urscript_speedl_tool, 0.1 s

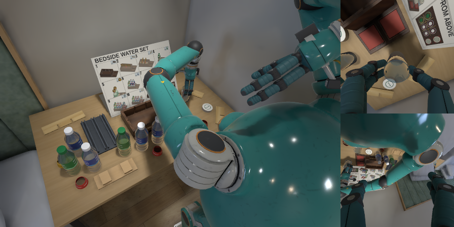R 208 251 325, -62 78 9, -46 -28 -84, 126, tips 0 -75 146, 12 74 147, -12 74 147. L 145 661 766, 0 100 1, -1 -1 100, 45, tips 0 31 145, 12 -31 146, -12 -31 147. Base. Camera 775, 6 75 66, 100 -9 0

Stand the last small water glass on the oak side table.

speedl(in_tool([0.000, 0.000, 0.000, 0.00, 0.00, 0.00]), a=5) # right
rq_move(0) # right
set_thumb([0.000, 0.000, 0.000]) # right
set_index([0.000, 0.000, 0.000]) # right
set_middle([0.000, 0.000, 0.000]) # right
speedl(in_tool([-0.173, 0.014, 0.055, 0.00, 0.00, -0.37]), a=5) # left
rq_move(194) # left
set_thumb([0.000, 0.000, 0.000]) # left
set_index([0.000, 0.000, 0.000]) # left
set_middle([0.000, 0.000, 0.000]) # left
set_base([0.000, 0.000, 0.00])
